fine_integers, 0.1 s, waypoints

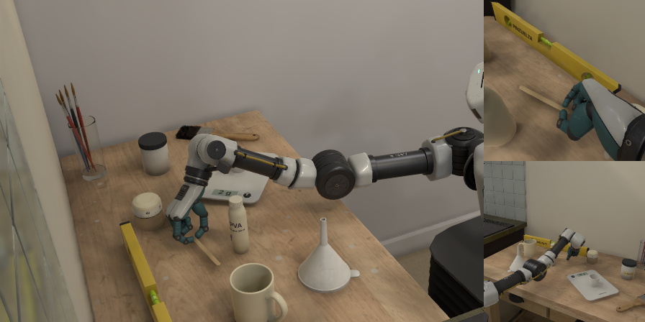R 766 -292 19, -7 28 -96, 96 27 1, 0, tips 18 34 107, 19 55 109, 6 44 65, -10 41 58, -22 41 53. Camera 1012 818 920, -28 -81 -52, -92 37 -8
76578,-29168,1890,-17516,-23161,-2667,48,1780,3395,10673,1855,5498,10883,638,4387,6483,-965,4128,5816,-2158,4077,5278

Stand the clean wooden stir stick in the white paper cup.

76378,-31717,4994,-17928,-23797,-2312,0,1784,3607,10548,1897,5199,10683,638,4387,6783,-969,4184,5928,-2147,4077,5385
